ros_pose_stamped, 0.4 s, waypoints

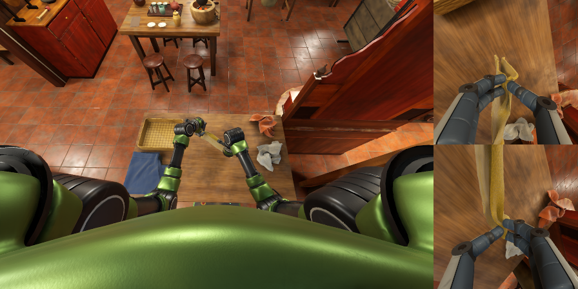R 433 -102 988, 39 -25 -88, 74 -47 47, 0, tips 0 -11 142, 12 3 145, -12 2 145. L 557 92 988, 22 -15 -96, 81 -52 27, 0, tips 0 10 144, 12 -8 146, -12 -7 146. Base. Head 0 66. Camera 92 0 1811, 41 0 -91, 0 -100 0
right_pose: {position: {x: 0.4327, y: -0.1023, z: 0.9879}, orientation: {x: 0.851, y: 0.467, z: 0.115, w: 0.213}}
right_gripper: {position: 0.0000}
right_thumb: {thumb_x: 0.0000, thumb_y: -0.0113, thumb_z: 0.1424}
right_index: {index_x: 0.0115, index_y: 0.0033, index_z: 0.1454}
right_middle: {middle_x: -0.0115, middle_y: 0.0016, middle_z: 0.1454}
left_pose: {position: {x: 0.5575, y: 0.0920, z: 0.9884}, orientation: {x: 0.869, y: 0.475, z: 0.063, w: 0.120}}
left_gripper: {position: 0.0004}
left_thumb: {thumb_x: 0.0000, thumb_y: 0.0099, thumb_z: 0.1440}
left_index: {index_x: 0.0115, index_y: -0.0079, index_z: 0.1459}
left_middle: {middle_x: -0.0115, middle_y: -0.0074, middle_z: 0.1456}
base: {forward: 0.0000, left: 0.0000, turn_left: 0.000}
head: {pan: 0.000, tilt: 1.149}

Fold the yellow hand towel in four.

right_pose: {position: {x: 0.4701, y: -0.1157, z: 0.9943}, orientation: {x: 0.826, y: 0.477, z: 0.148, w: 0.260}}
right_thumb: {thumb_x: 0.0000, thumb_y: 0.0160, thumb_z: 0.1266}
right_index: {index_x: 0.0115, index_y: -0.0195, index_z: 0.1322}
right_middle: {middle_x: -0.0115, middle_y: -0.0211, middle_z: 0.1305}
left_pose: {position: {x: 0.5866, y: 0.0843, z: 0.9948}, orientation: {x: 0.853, y: 0.494, z: 0.083, w: 0.149}}
left_gripper: {position: 0.0000}
left_thumb: {thumb_x: 0.0000, thumb_y: -0.0202, thumb_z: 0.1242}
left_index: {index_x: 0.0115, index_y: 0.0175, index_z: 0.1314}
left_middle: {middle_x: -0.0115, middle_y: 0.0166, middle_z: 0.1326}
head: {pan: 0.002, tilt: 1.149}
